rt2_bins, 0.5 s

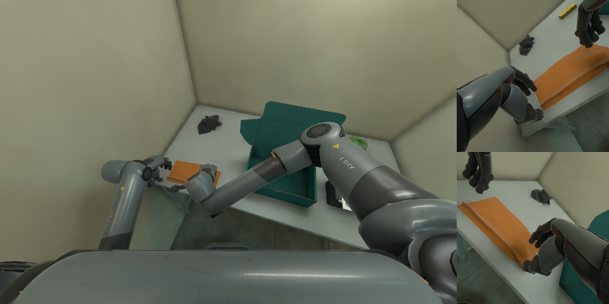R 409 96 67, 0 0 -100, 100 -4 0, 41, tips 17 18 123, 26 76 124, 6 76 125, -15 76 121. L 443 288 75, 1 -1 -100, -96 29 -1, 44, tips 17 -17 123, 26 -77 125, 6 -77 124, -15 -77 121. Base. Head 0 54. Camera 123 0 685, 58 0 -81, 0 -100 0

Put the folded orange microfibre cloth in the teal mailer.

0 137 137 128 129 128 186 158 128 127 129 128 126 128 128 126 128 128 126 128 116 140 136 128 128 128 139 128 128 128 128 128 128 128 128 128 128 128 128 128 128 128 128 128
